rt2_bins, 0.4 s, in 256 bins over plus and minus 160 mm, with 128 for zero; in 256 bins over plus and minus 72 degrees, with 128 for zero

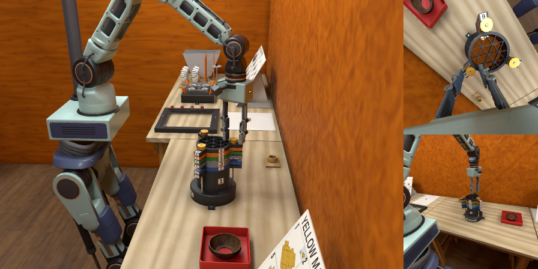R 517 -149 220, 0 0 -100, -88 47 0, 44. Base. Camera 505 -1315 718, -7 92 -39, 100 7 -1

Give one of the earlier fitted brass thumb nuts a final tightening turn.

0 125 126 145 128 128 135 173 128 128 128
